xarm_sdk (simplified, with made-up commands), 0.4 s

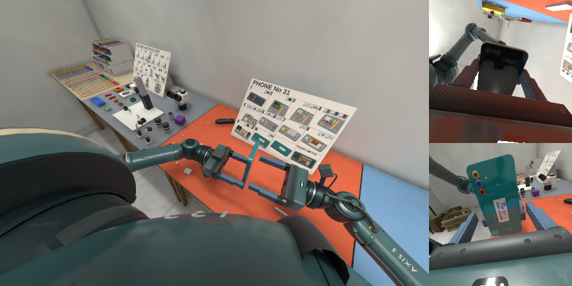R 358 31 194, 0 100 0, 100 0 1, 94. L 358 68 163, -1 -100 1, 100 -1 1, 78. Base. Head 28 47. Camera 100 38 558, 60 32 -73, 47 -88 0
right.set_servo_cartesian([357.8, 30.7, 194.3, 120.6, -89.6, 149.6])
right.set_gripper_position(724)
left.set_servo_cartesian([357.8, 67.8, 163.0, 31.0, 89.3, -59.4])
left.set_gripper_position(601)
base.move(0.0, 0.0, 0.0)
head.move(28.3, 47.0)

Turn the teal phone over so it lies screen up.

right.set_servo_cartesian([357.7, -57.6, 207.7, 113.4, -89.7, 156.7])
left.set_servo_cartesian([357.8, 67.7, 160.9, 171.4, 83.8, 80.4])
left.set_gripper_position(573)
base.move(0.1, 0.1, 0.0)
